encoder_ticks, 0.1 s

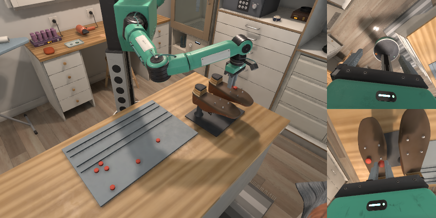R joints 78 63 -67 86 -96 102 60, 602 -475 195, 0 0 -100, -63 -78 0, 18. L joints 121 45 -89 119 -59 100 -104, 416 184 371, 0 0 -100, 0 -100 0, 110. Torso joints 633. Base. Camera 375 -1391 797, -9 75 -65, 99 12 0
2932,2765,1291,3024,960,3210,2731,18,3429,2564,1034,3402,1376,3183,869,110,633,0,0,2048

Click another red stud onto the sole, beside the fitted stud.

2919,2761,1287,3014,953,3194,2724,10,3429,2564,1034,3402,1376,3183,869,110,633,0,0,2048
